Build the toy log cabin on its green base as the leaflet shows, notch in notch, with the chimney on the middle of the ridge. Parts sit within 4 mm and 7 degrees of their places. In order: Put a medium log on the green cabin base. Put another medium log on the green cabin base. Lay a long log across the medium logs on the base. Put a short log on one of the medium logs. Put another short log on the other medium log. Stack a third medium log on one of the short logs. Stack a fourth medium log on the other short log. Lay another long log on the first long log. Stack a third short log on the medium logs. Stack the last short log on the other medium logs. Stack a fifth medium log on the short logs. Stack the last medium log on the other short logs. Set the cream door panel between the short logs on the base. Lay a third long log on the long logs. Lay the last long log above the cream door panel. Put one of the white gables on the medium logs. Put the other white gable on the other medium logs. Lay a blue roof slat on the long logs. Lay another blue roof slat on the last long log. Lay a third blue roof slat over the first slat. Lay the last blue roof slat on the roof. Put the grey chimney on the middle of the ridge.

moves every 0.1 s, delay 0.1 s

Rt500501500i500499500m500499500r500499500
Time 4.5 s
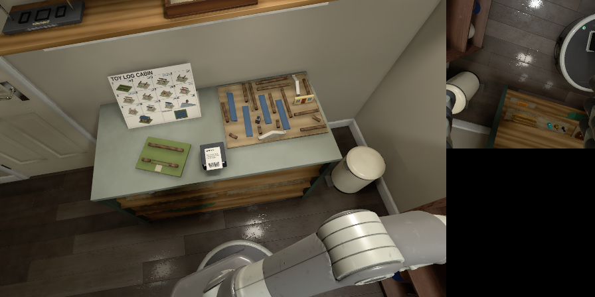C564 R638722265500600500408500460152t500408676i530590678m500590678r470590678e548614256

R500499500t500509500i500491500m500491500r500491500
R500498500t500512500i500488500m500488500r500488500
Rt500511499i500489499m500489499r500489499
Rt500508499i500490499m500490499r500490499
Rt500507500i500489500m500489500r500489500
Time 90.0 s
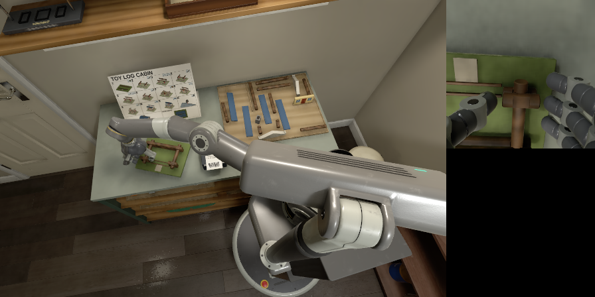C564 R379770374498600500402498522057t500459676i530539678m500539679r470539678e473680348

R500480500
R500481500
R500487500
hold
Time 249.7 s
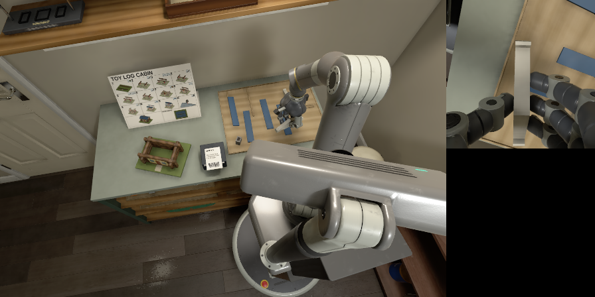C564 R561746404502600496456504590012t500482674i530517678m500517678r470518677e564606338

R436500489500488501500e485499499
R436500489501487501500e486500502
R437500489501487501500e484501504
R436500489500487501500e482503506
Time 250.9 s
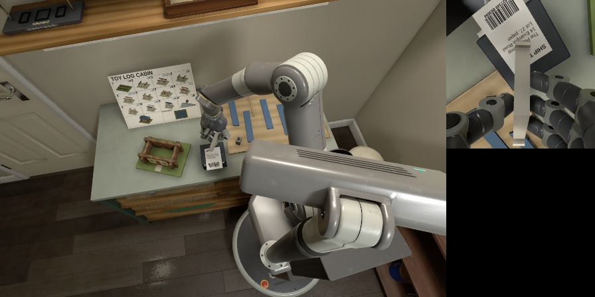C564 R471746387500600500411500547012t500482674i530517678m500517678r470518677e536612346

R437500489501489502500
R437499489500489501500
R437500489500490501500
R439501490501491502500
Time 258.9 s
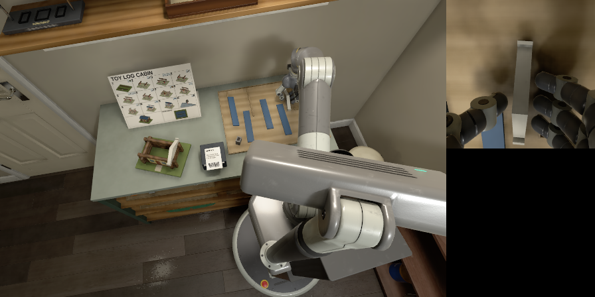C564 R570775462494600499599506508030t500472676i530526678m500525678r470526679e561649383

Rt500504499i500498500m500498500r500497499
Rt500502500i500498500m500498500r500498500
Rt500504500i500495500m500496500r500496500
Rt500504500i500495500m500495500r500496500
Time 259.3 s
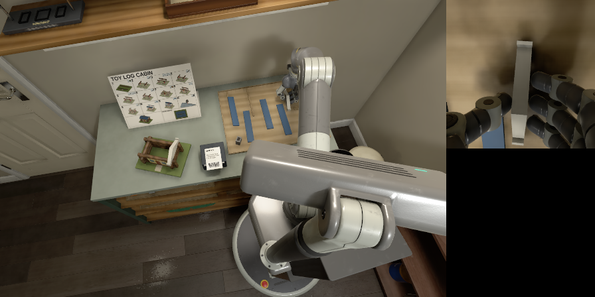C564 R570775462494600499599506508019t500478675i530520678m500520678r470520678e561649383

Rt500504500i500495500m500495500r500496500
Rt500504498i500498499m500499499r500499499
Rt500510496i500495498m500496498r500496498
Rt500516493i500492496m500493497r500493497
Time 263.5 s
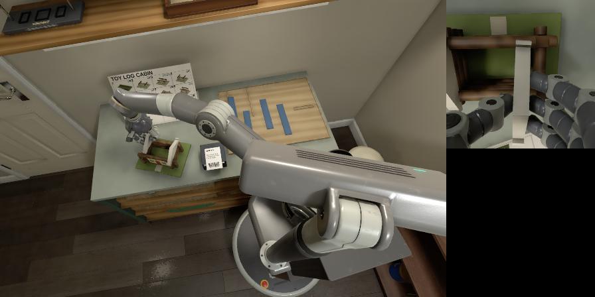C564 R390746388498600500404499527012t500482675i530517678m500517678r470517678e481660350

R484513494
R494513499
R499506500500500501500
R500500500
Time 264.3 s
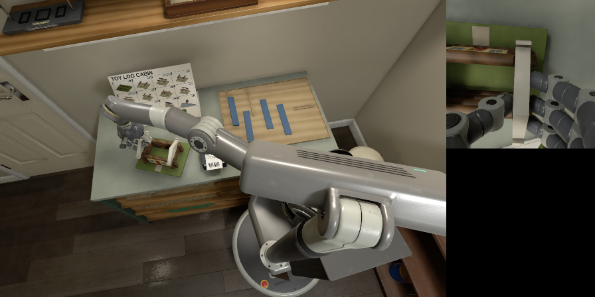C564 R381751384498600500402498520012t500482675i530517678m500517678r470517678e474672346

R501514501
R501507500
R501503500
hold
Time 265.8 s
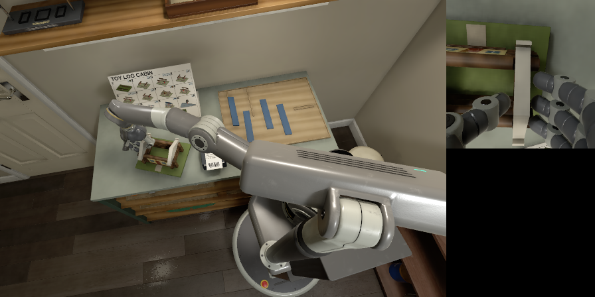C564 R382757385497600501402497521027t500474675i530524678m500524678r470524678e474672347

hold
R500494500t500499500
R500483500
R501476500
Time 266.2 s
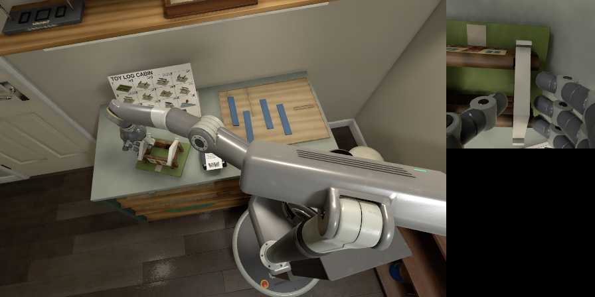C564 R382756385497600501402497521031t500472676i530526678m500526678r470526678e474672347

R501475500
R500481500499500499500
R500491499
hold
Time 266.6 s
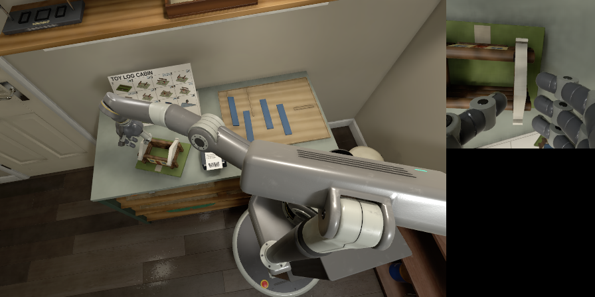C564 R382746385497600501402497521032t500471676i530526678m500527678r470526678e474669345

hold
hold
Rt500497501i500505501m500503501r500505502
Rt500482506i500523504m500518505r500521504
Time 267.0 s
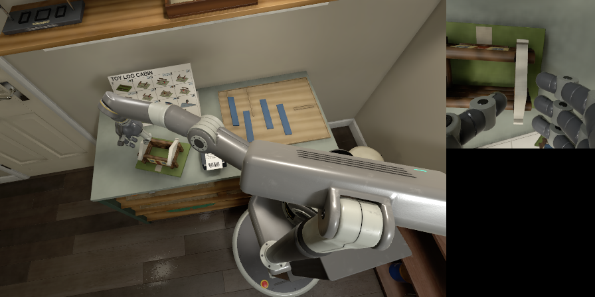C564 R382746385497600500402497521032t500471676i530527678m500527678r470527678e474669345

Rt500459506i500555502m500537505r500555501
Rt500444500i500582485m500553500r500582485
Rt500452495i500566481m500547495r500567481
Ri500535483
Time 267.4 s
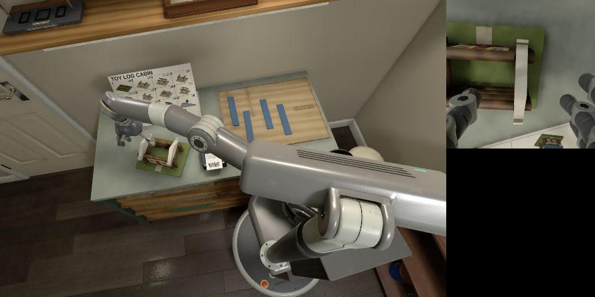C564 R382746385497600500402497521119t500429682i530594677m500571683r470594677e474669345

Ri500515489r500516489
Rt500494498i500513490r500512491
Ri500510493r500509493
R506498503t500506499i500506495m500492500
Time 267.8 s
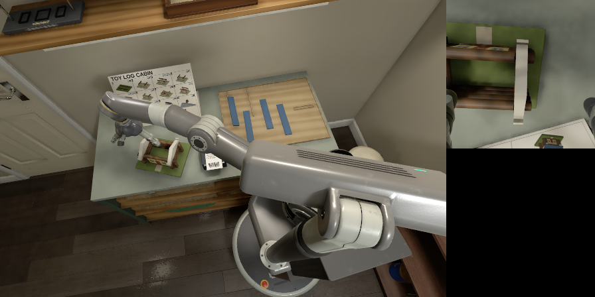C564 R382746385497600500402497521152t500408676i530622659m500590678r470622659e474669345

R518495506t500511500i500501499m500488500e519472513
R531496509t500510499m500489499e530460519
R541501511500499500500t500509499m500490499e535459520
R546507512500498500500t500508499m500489500
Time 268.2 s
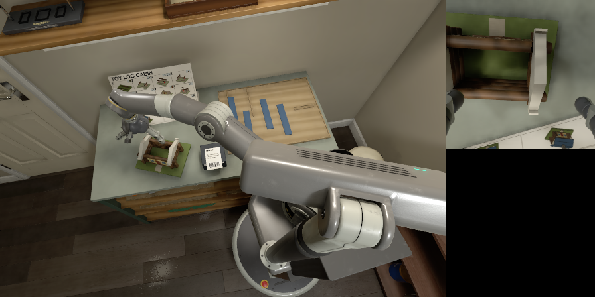C564 R392745388497600501402497521136t500419676i530625657m500578678r470623658e481659350

R552510514500497500500t500507499m500487500
R558512516499496499500t500507500m500487500
R561512517499496499500t500507500m500488500
R561511517499496499500t500508500m500488500
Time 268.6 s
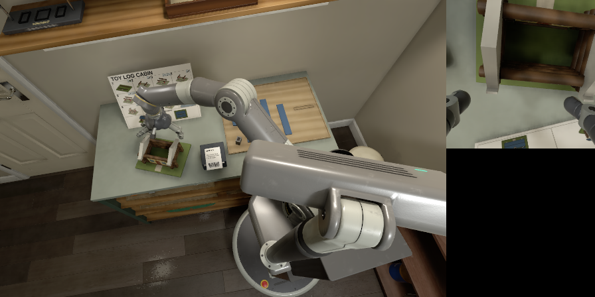C564 R415750395497600501401497516112t500427676i530625657m500563678r470623658e499643358

R561509515499495499500t500508500m500488500
R562508515500495499500t500509500m500488498
R562507515500495499500t500509500m500488493
R562505514499495499500t500510500m500488488
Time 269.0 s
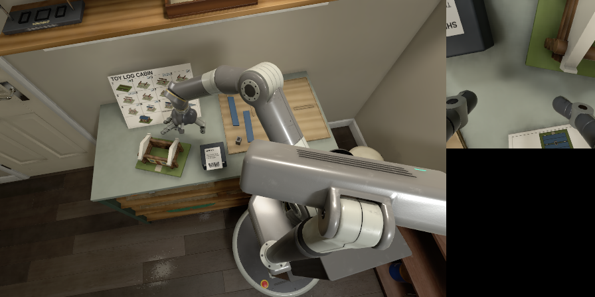C564 R439753402497600501400497509092t500434676i530625657m500550677r470623658e516633362

R562505513499495499500t500510500m500488485e538488504
R562506513500495499500t500510500m500496493e537490503
R562507512500495498500t500510498m500497494
R562508512499495498500t500511492
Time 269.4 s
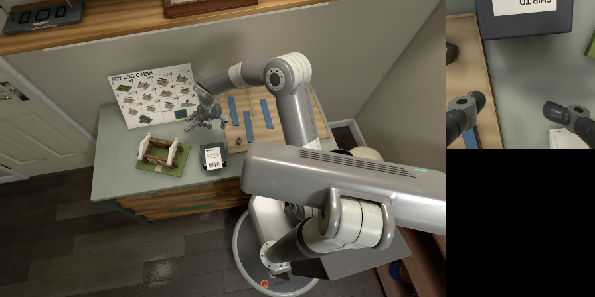C564 R471756409498600501400498499065t500447676i530625657m500535663r470623658e533627364

R562509512499495499500t500512487
R562510513500495499500t500512484m500499499
R562510512500495499500t500509495i500499501m500495498r500500499
R561511512500496499500t500498502i500500499m500499500r500501499
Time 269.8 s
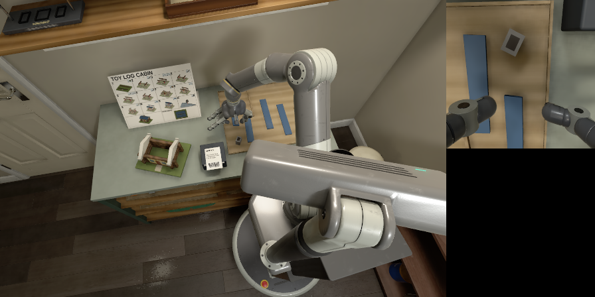C564 R498761415499600500400499491048t500462662i530624657m500534660r470623658e548624364

R561512514500496499500t500499500r500502498
R561513514500496499500t500501495i500501499m500502501
R560514515t500502498i500500501m500497499r500502498
R560514515500499500500t500499500i500501500m500501500r500503497e534510505
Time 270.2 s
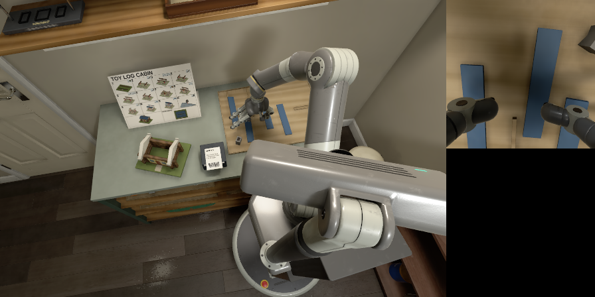C564 R526766422500600500401500485046t500463660i530625656m500532660r470622660e562625365

R559513516t500501498r500504496e534512504
R558510515e530511501
R551502512t500501498e526506497
R543494509r500503497
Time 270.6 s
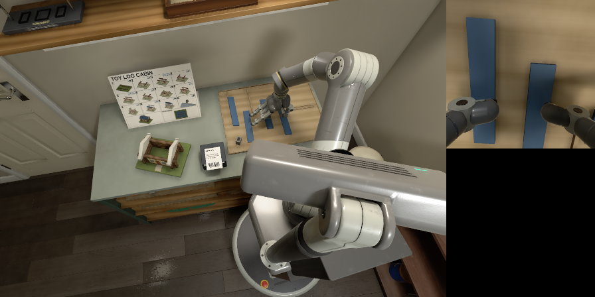C564 R552771429499600500401499484045t500464658i530625656m500533660r470621660e577629367

R528500506
R513510503
R504510501r500503497
hold
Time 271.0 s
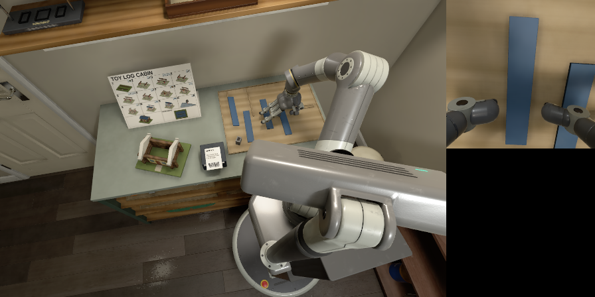C564 R562772431499600500401499484045t500464658i530625657m500533660r470620661e584631366

Rr500503497
Rr500503497
R499501500r500503497
R499508500r500507494
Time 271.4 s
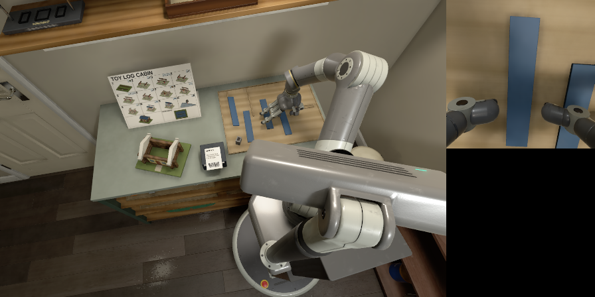C564 R562773431500600500401500484045t500464658i530625657m500533660r470618663e584632367

R500516499
R500520500r500508493
R500519500r500503497
R500513500
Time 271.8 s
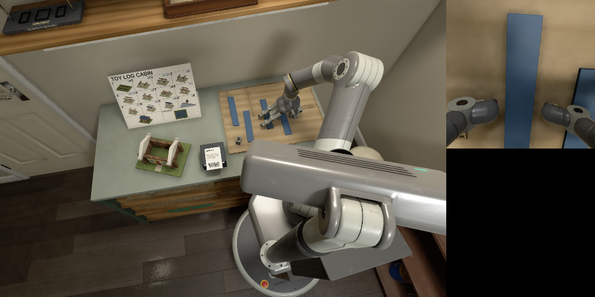C564 R562780431500600500401500484045t500464658i530625657m500533660r470625657e583635370

R500506500
R500502499
R500501499
hold
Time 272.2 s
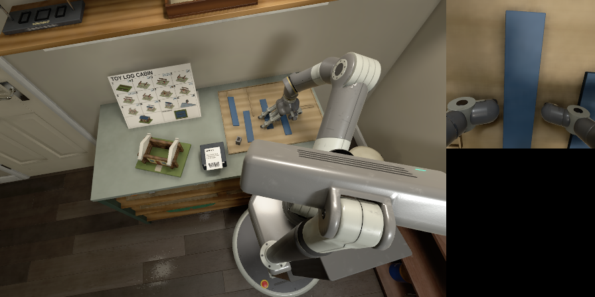C564 R562783431500600500401500484045t500464658i530625657m500533660r470625657e583637372

Rt500502500m500497500
Rt500510500m500489500
Rm500488500
Rt500513500m500488500
Rt500503500m500500501
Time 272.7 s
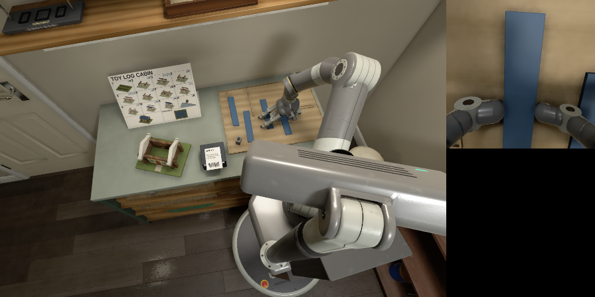C564 R562783431500600500401500484030t500471658i530625657m500525660r470625657e583637371

Rt500500498i500498502m500496497r500498502
Ri500497503m500495497r500495504
R499501500t500502498i500496503m500493497r500494505
R500499500i500497503r500495504
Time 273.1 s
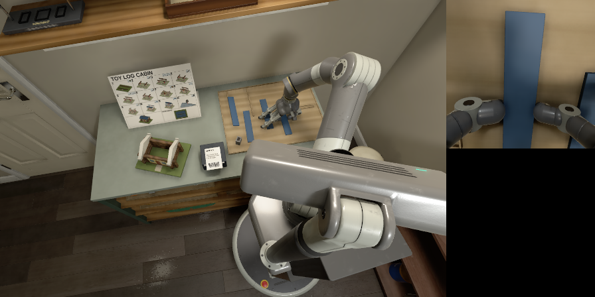C564 R562783431500600500401500484030t500471657i530623658m500524659r470621660e583637371

R500497500
R500497500i500496503m500496499r500497502
R500493500t500504499i500497502m500495499r500497502
R500489500i500497502m500494498r500497502
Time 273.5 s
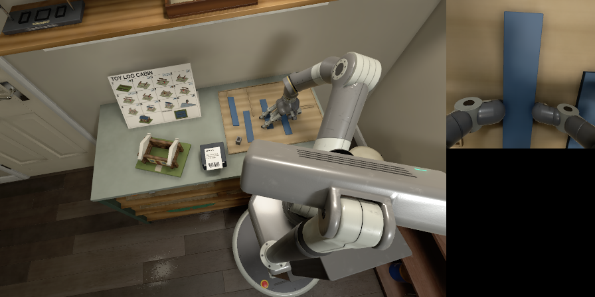C564 R562781431500600500401500484028t500471658i530619662m500523660r470617663e583637371

R501492500t500505498i500496503m500493497r500497502
Rt500506498i500495503m500491497r500497502
R500500501
Rt500507497i500497502m500490496r500497502
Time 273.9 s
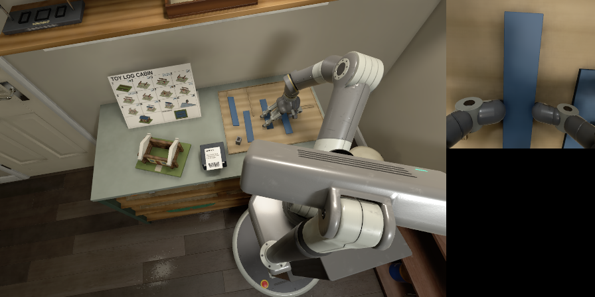C564 R562779431500600500401500484028t500471658i530614665m500523660r470614665e583635370

Rt500508497i500498502m500488495r500497503
hold
R500493500500501500500t500509497i500497502m500487494r500497502
R499477499t500509496i500496502m500486493
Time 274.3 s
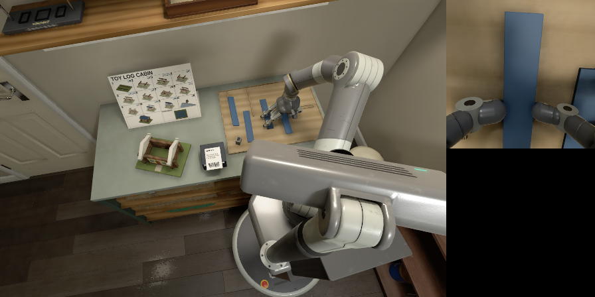C564 R562779431500600500401500484028t500472658i530612667m500523661r470612667e583635370

R495460498500504499500
R486448497500510497500t500510495i500497502m500484492r500497502
R472448494499515496500
R456457491499517495500t500511495i500497502m500483491r500496502
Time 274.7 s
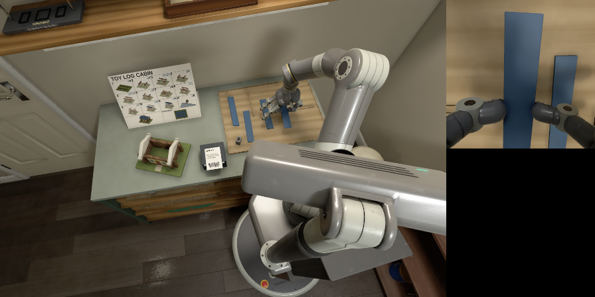C564 R558760430503600501400503495027t500472659i530607670m500523661r470608669e579625362

R444470489499519495500
R437483487498520495500t500512494i500497502m500481490r500497502
R436493486498521495500e463501507
R435498487498522494500t500513493i500497502m500480489r500497502e463507511
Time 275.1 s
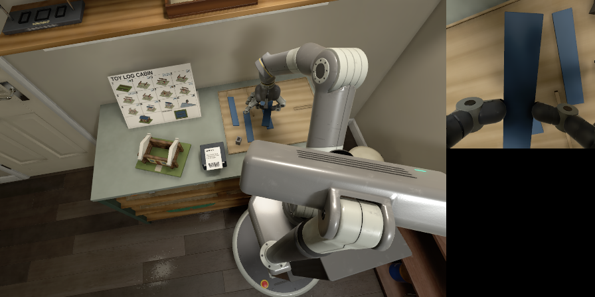C564 R533748424510599498404510525027t500472659i530604672m500523661r470604671e562617357

R435500486497523495500i500496502m500479489r500496502
R435501486496523495500
R435501487496524495500t500514493i500497501m500478488r500497501
R435500487496525496500t500515492i500497501m500477487r500497501
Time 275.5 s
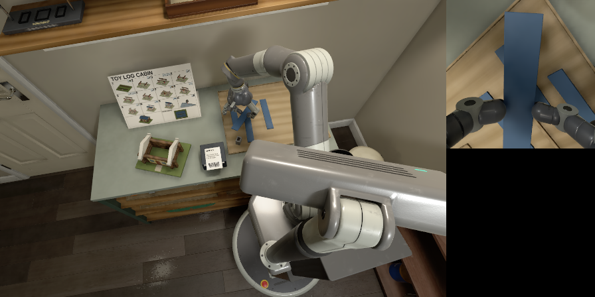C564 R504748417516598488420520557027t500472659i530600674m500522661r470601674e545621362

R435500487496525496500
R436500487495524496500t500516492i500497501m500476487r500497501
R437501487495524497500
R437501487495524498500
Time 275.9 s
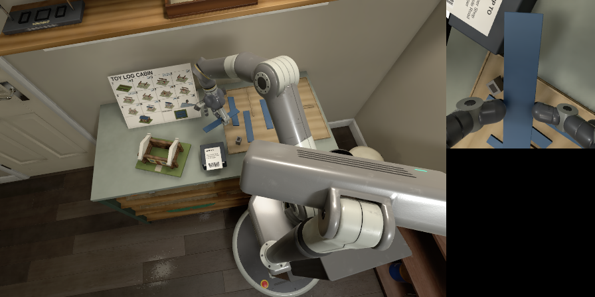C564 R475748410516596475449530581027t500472659i530597675m500522661r470597675e527631366

R437500487494523499500i500498501m500476486r500498501
R436500487494523500500e472531507
R437501486495522500500e472530504
R438501486495521500500e471531501
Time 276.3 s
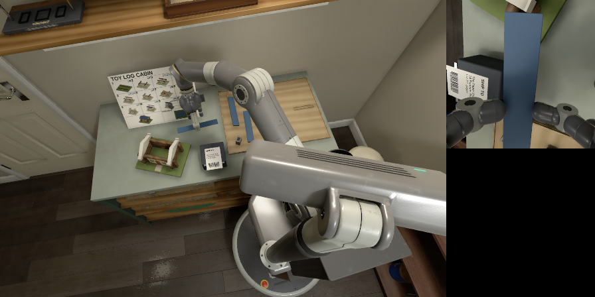C564 R446748404508592463483538591027t500472659i530595676m500522661r470595676e512645369

R437500487495520501500e471532498
R437501487496518502500e471534497
R441502488497516502500e471536496
R448502490497513502500
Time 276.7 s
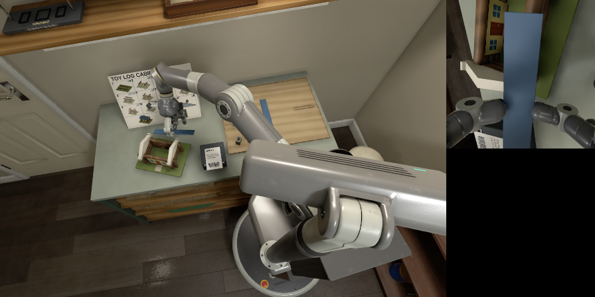C564 R421748397498590456507544589027t500472659i530594676m500522661r470595676e497660368

R461506493498509502500
R479513496
R492514500
R498507502500501501500
